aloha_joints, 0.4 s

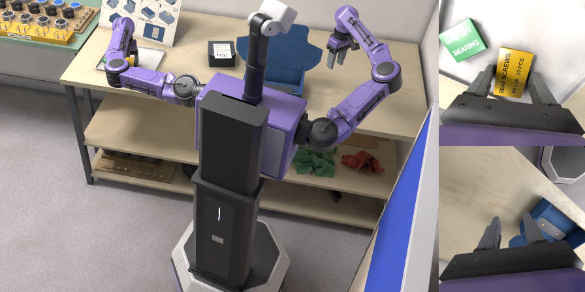R joints 122 31 70 79 -25 -114 22, 557 -163 949, -1 0 -100, -86 51 1, 44. L joints 122 98 58 72 -65 -98 -142, 376 719 759, 10 7 -99, 55 -84 0, 69. Torso joints 582. Base. Camera -1125 -389 2081, 65 27 -71, 43 -90 4
[2.129, 1.712, 1.017, 1.253, -1.136, -1.715, -2.473, 0.74, 2.126, 0.547, 1.218, 1.378, -0.443, -1.990, 0.384, 0.47, 0.582, 0.000, 0.000, 0.000]

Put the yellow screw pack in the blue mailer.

[2.129, 1.710, 1.018, 1.249, -1.133, -1.719, -2.473, 0.47, 2.126, 0.547, 1.218, 1.378, -0.443, -1.990, 0.384, 0.47, 0.582, 0.000, 0.000, 0.000]
